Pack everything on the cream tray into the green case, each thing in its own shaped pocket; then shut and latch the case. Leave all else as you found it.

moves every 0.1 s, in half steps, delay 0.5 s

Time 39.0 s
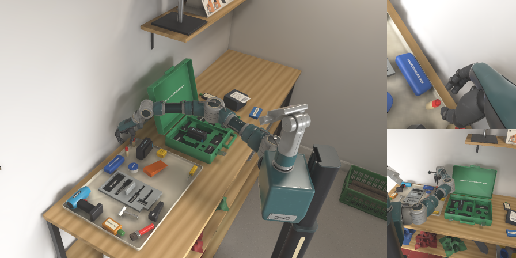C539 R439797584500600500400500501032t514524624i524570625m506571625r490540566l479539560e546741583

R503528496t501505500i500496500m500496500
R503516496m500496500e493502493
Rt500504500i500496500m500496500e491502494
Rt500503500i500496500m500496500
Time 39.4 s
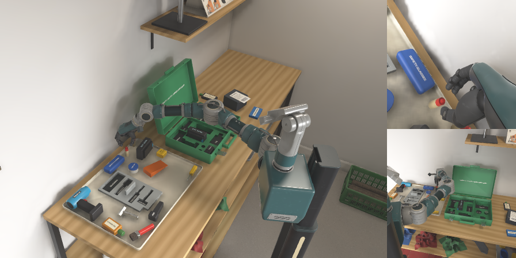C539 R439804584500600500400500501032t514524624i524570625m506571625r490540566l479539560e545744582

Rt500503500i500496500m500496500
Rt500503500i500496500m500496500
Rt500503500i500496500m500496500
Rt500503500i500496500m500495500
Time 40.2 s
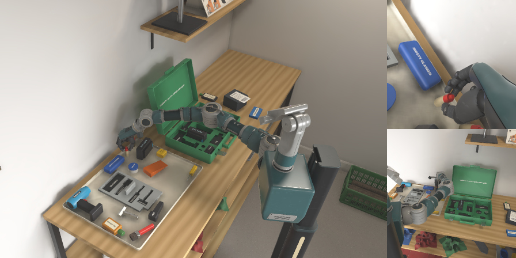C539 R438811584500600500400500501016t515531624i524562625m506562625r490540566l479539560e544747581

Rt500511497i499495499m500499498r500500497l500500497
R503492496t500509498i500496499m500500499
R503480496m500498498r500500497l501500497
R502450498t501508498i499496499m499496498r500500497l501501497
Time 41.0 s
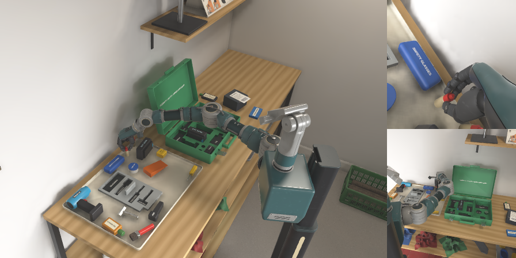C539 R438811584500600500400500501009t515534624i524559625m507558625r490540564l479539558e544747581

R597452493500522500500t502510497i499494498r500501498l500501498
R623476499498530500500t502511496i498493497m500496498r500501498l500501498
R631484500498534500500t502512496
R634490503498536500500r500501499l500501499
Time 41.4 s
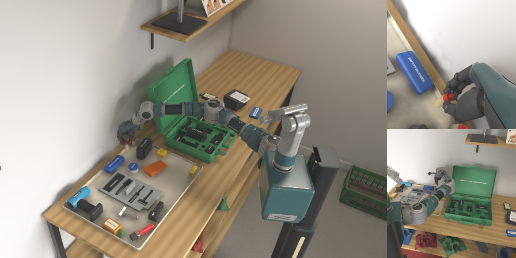C539 R439797584500600500400500502008t515535624i524559626m506556625r490540561l479540555e547741583

R636492505498538500500t502511497e607512538
R635494509498540498500
R635500509498540498500i499492498r500501499
R634506513498540498500
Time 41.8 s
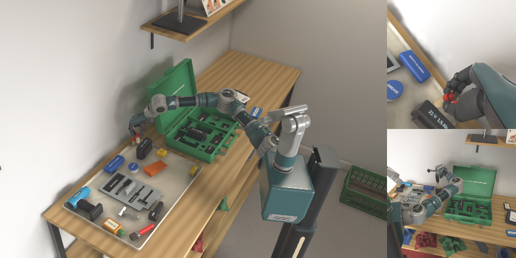C539 R457786583499600500401500516008t515535624i524559625m506556625r490541558l478541552e564733595

R636510516498540498500
R636512516498542498500
R632516515498542498500
R622520515500538500500e597544483
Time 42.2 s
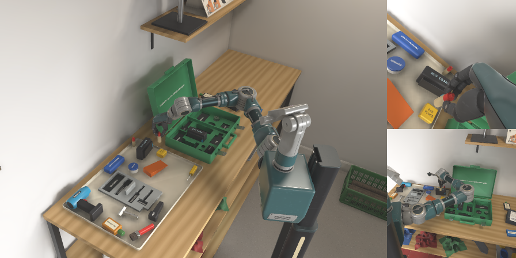C539 R485784585499600499409499542008t515535624i523559625m506556624r490542557l478542551e587736603

R605524513500532500500
R572522507498522498500
R540518504499512496500
R514510501500506498500
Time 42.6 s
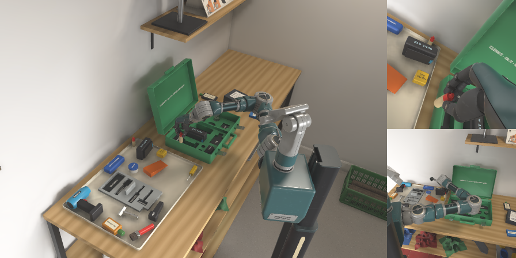C539 R512785588498600498425499566008t515535624i524559626m506556624r490542556l478542551e609744605

hold
hold
R500498498500500498500
hold
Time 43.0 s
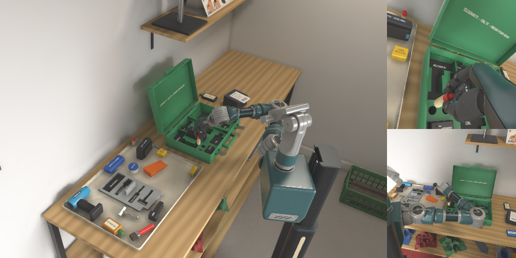C539 R533789591496600498442499581008t515535624i524559626m506556624r490542556l478542551e626752602

hold
hold
Ri498491497m500497499r500501500
R500500498
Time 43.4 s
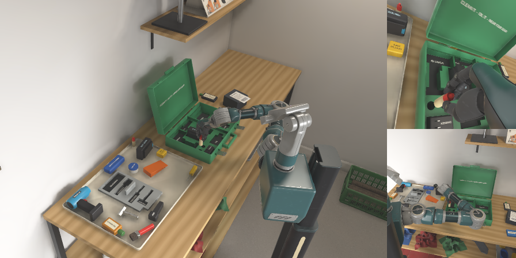C539 R535791591497600498444500583008t515535624i524559626m506556624r490542556l478542551e628752601

R498500498
hold
R500500498
hold
hold
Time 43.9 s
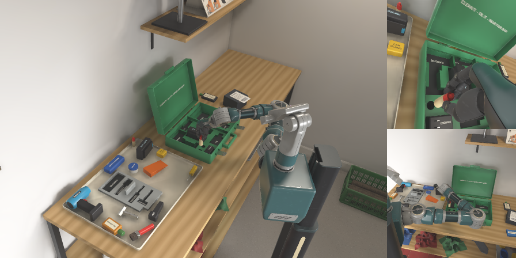C539 R535791591498600499444500583008t515535624i524559626m506556624r490543556l478542551e627752602

R500502498502500502500
R502506498505500503500
R505520497507500504500
R505534497507500504500
R503542496505500503500
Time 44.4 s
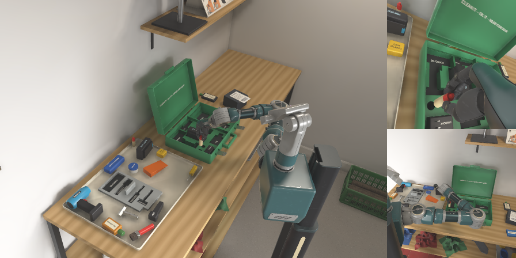C539 R534791591498600499444500583008t515535624i524559626m506556625r490543556l478542551e627752602

R502544498
R500538498
R500528498e502506498
R500522498
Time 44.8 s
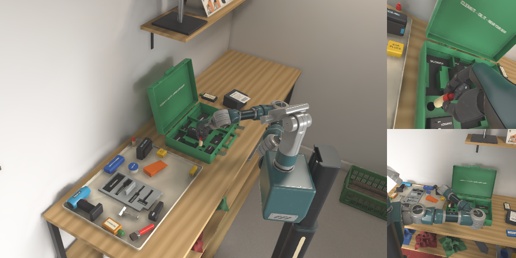C539 R535793591496600501444497583008t515535624i524559626m506556625r490543556l478542551e628752601

R500520498
R500520498
R500518498
R500512498502500500500
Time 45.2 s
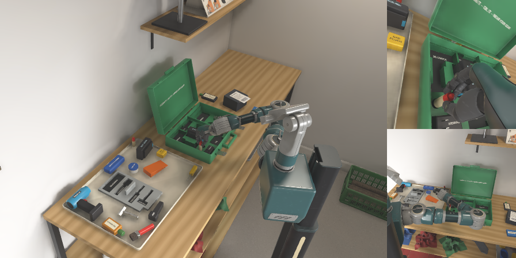C539 R535802591495600504444494583008t515535624i524559625m506556625r490543556l478542551e629751601

R500508498t502508497i498493497m500498499
Rt501503499i499498499m500499500
Rt500499500i500501500m500501500
Rt500499500i500502500m500502500
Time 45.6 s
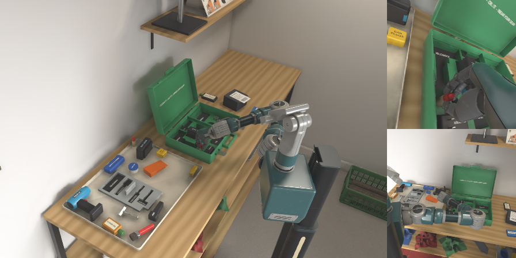C539 R535806591495600504444494583008t515535624i524559625m506556625r490543556l478542551e628751601

Rt500498500i500502500m500503500
Rt500498500i500502500m500503500
Rt500495500i500505500m500507500r500499501l500499501
Rt500494500i500506500m500508500r500500503l500500503
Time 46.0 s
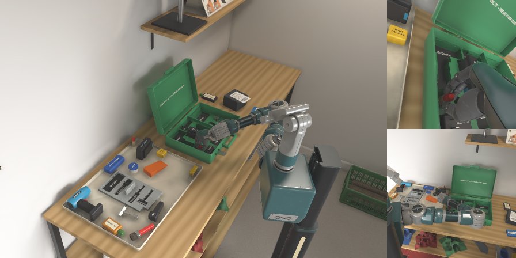C539 R535808591495600505444493583008t515534624i524559625m506556624r490543556l478542551e628751602

Rm500507501r500499504l500499503
Rr500497505l501498506
Rr500498506
Rl500500503
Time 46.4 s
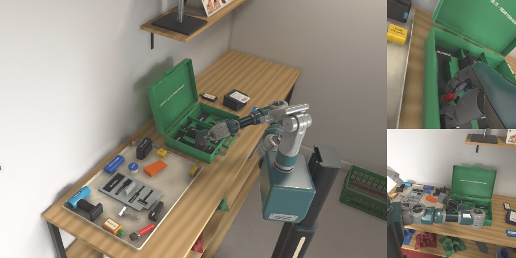C539 R535808591495600504444493583013t515532624i524562625m506559625r490543556l478542551e628751602

Rr500500503l500500502
Rr500500502
hold
hold
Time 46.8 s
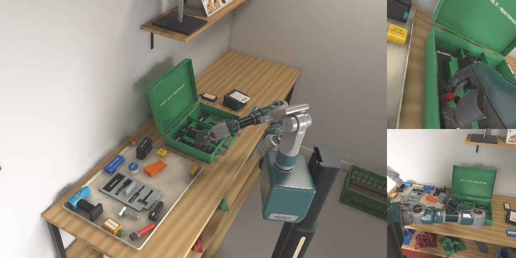C539 R535808591495600504444493583026t515527624i524567625m506567625r490541560l478540555e628751602

R502494498
R502486498
R501470496
R495452495
R477440491500496500500
R452440486500494500500t500497500i500503500m500503500
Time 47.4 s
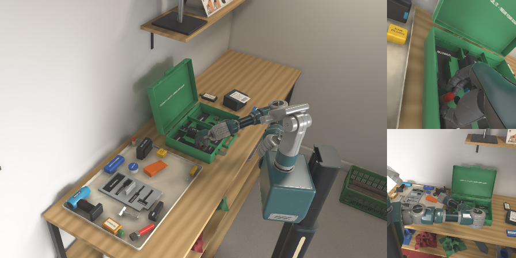C539 R535808591495600504444493583026t515526624i524568625m506567625r490540566l478539559e628751602

R420456473498490500500t500494500i500506500m500506500
R396476460498486498500
R392492441498484498500
R402498423500482498500
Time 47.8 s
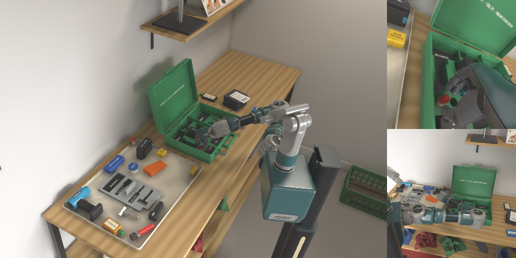C539 R535803591495600504444493583026t515526624i524568625m506567625r490540566l478539559e628751601

R420502404500480500500
R435502389498478500500e388466479
R449504379498480500500e391464472
R456504375498480500500e393468464
